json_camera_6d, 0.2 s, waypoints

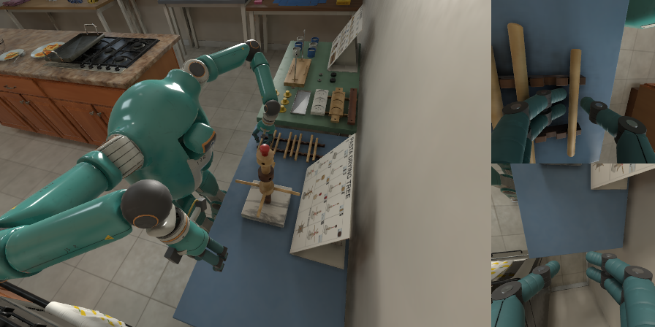R -85 213 516, 27 65 71, 91 7 -41, 34, tips 0 -26 146, 12 25 146, -12 25 147. L 84 -117 1227, -16 57 81, -94 -34 6, 18, tips 0 18 146, 12 -17 146, -12 -17 147. Base. Camera 902, -10 -63 -77
{"right": {"position": [-0.085, 0.213, 0.516], "rotation": [0.312, -0.757, 0.573, 0.911, 0.067, -0.407], "gripper": 0.034, "thumb": [0.000, -0.026, 0.146], "index": [0.012, 0.025, 0.146], "middle": [-0.012, 0.025, 0.147]}, "left": {"position": [0.084, -0.117, 1.227], "rotation": [-0.303, 0.750, -0.588, -0.940, -0.337, 0.055], "gripper": 0.018, "thumb": [0.000, 0.018, 0.146], "index": [0.012, -0.017, 0.146], "middle": [-0.012, -0.017, 0.147]}, "base": [0.000, 0.000, 0.000]}

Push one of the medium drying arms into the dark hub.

{"right": {"position": [-0.085, 0.213, 0.516], "rotation": [0.312, -0.757, 0.574, 0.911, 0.067, -0.407], "gripper": 0.033, "thumb": [0.000, -0.026, 0.146], "index": [0.012, 0.024, 0.146], "middle": [-0.012, 0.024, 0.147]}, "left": {"position": [0.084, -0.117, 1.227], "rotation": [-0.303, 0.749, -0.589, -0.940, -0.337, 0.055], "gripper": 0.008, "thumb": [0.000, 0.012, 0.145], "index": [0.012, -0.013, 0.146], "middle": [-0.012, -0.012, 0.147]}, "base": [0.000, 0.000, 0.000]}
